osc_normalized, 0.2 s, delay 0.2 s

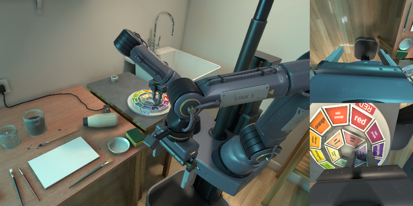R 19 -431 50, 0 0 -100, -16 99 0, 34. L 427 126 278, 0 0 -100, 0 -100 0, 110. Base. Camera 715 363 720, -55 -63 -55, -79 60 10

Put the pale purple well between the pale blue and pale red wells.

[-0.002, -0.002, -0.034, -0.012, 0.003, 0.000, 0.10, 0.000, 0.000, 0.000, 0.000, 0.000, 0.000, -1.00, 0.000, 0.000, 0.000]
